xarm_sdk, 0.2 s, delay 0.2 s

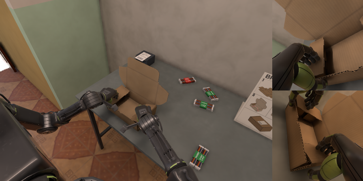R 513 -65 69, 25 9 -96, 56 80 22, 58, tips 16 14 125, 21 85 126, 4 88 125, -12 86 122, -27 86 110. L 493 130 81, 21 16 -96, -94 -25 -24, 52, tips 15 -14 125, 21 -80 126, 4 -81 125, -12 -81 122, -27 -83 110. Base. Camera 118 -364 759, 55 47 -70, 65 -76 0
right.set_servo_cartesian([512.9, -65.2, 68.8, 167.2, 8.9, 143.1])
right.set_gripper_position(511)
right.move_thumb(15.5, 13.7, 124.7)
right.move_index(20.9, 85.1, 126.0)
right.move_middle(3.6, 87.7, 125.1)
right.move_ring(-12.4, 85.7, 121.9)
right.move_little(-27.2, 86.5, 109.6)
left.set_servo_cartesian([493.3, 130.3, 80.6, -165.8, 5.9, -73.8])
left.set_gripper_position(460)
left.move_thumb(15.0, -13.6, 124.8)
left.move_index(21.1, -80.2, 125.8)
left.move_middle(4.0, -80.7, 125.3)
left.move_ring(-12.3, -80.7, 121.8)
left.move_little(-27.2, -83.0, 109.6)
base.move(0.0, 0.0, 0.0)

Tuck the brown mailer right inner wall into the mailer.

right.set_servo_cartesian([531.6, -67.4, 63.7, 169.8, 6.0, 161.7])
right.set_gripper_position(501)
right.move_thumb(15.5, 12.7, 124.7)
right.move_index(20.9, 83.5, 126.0)
right.move_middle(3.6, 84.7, 125.1)
right.move_ring(-12.4, 83.2, 122.0)
right.move_little(-27.4, 83.9, 109.4)
left.set_servo_cartesian([489.4, 131.7, 66.2, -168.4, 6.1, -73.6])
left.set_gripper_position(328)
left.move_thumb(15.1, -14.4, 124.9)
left.move_middle(4.0, -68.4, 125.1)
left.move_ring(-12.3, -80.9, 121.9)
left.move_little(-27.2, -83.2, 109.6)
base.move(0.0, -0.1, 0.0)
